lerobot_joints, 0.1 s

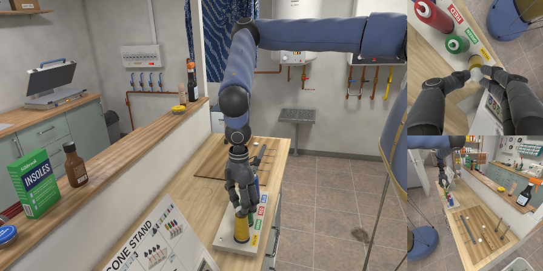R joints 95 15 -111 117 -70 -5 51, 567 45 1014, 0 0 -100, -76 64 0, 18, tips 0 -21 177, 15 20 177, -15 20 178. Torso joints 887. Base. Camera 376 784 1600, 35 -85 -39, -94 -35 -7
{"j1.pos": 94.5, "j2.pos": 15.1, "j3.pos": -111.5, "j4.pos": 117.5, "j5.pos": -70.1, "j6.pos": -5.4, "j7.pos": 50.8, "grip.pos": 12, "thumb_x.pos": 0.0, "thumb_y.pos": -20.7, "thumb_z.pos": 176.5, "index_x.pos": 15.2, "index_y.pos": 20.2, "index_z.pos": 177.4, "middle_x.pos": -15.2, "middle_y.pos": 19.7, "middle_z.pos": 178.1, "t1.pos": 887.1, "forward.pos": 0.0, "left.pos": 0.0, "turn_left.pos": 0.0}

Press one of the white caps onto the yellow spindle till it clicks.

{"j1.pos": 94.4, "j2.pos": 15.0, "j3.pos": -111.6, "j4.pos": 117.4, "j5.pos": -70.1, "j6.pos": -5.5, "j7.pos": 50.7, "grip.pos": 2, "thumb_x.pos": 0.0, "thumb_y.pos": -8.0, "thumb_z.pos": 172.2, "index_x.pos": 15.2, "index_y.pos": 12.5, "index_z.pos": 175.4, "middle_x.pos": -15.2, "middle_y.pos": 9.0, "middle_z.pos": 174.9, "t1.pos": 886.4, "forward.pos": 0.0, "left.pos": 0.0, "turn_left.pos": 0.0}
